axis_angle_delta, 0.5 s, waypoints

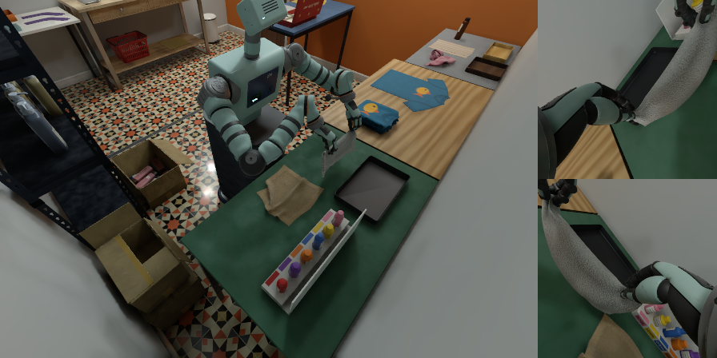R 470 -14 174, 6 1 -100, 99 16 6, 0, tips 13 48 102, 17 60 105, 4 59 105. L 469 177 175, 6 -1 -100, -98 19 -6, 0, tips 14 -47 102, 19 -59 105, 3 -54 103. Base. Camera 777 -708 848, -42 48 -77, 74 67 1

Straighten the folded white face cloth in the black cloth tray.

right position: 0.2 0.1 0.2; rotation: -0.27 -0.96 0.05 0.5; thumb: 0.3 1.8 -1.0; index: 0.0 -1.9 -0.6; middle: 0.0 -0.7 -0.2
left position: 0.4 0.1 0.2; rotation: -0.29 -0.96 0.06 0.5; thumb: 0.2 -2.1 -1.2; index: -0.2 1.8 -0.6; middle: 0.0 0.3 -0.1
base: 0.0 0.0 0.0
